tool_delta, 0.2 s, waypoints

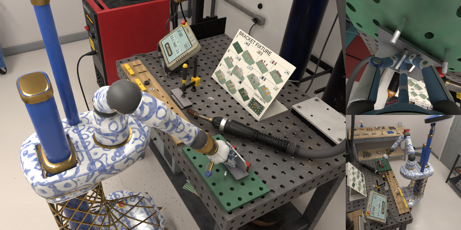R 234 960 815, 60 75 27, -45 4 89, 1, tips 0 -13 146, 6 4 145, -5 4 145. Base. Camera 1031, 0 66 75, 100 0 0

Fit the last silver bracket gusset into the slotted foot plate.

R503500503500500500504t500516492i482489487m517489487
